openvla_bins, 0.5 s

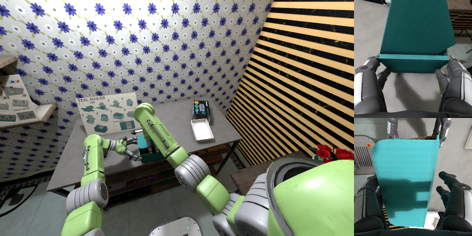R -151 134 714, -4 62 79, -29 -76 58, 119, tips 19 -72 147, 18 63 147, -18 63 147, -18 -76 146. L -252 208 783, 76 30 57, 26 68 -69, 126, tips 18 75 145, 18 -69 147, -18 -59 149, -18 62 148. Base. Camera 1566, 0 -71 -70

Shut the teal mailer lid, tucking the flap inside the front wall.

132 116 122 78 135 121 202 128 138 128 128 123 128 128 119 128 128 137 127 128 128 128 128 128 128 228 128 128 128 128 128 128 128 128 128 128 128 128 128 128 128
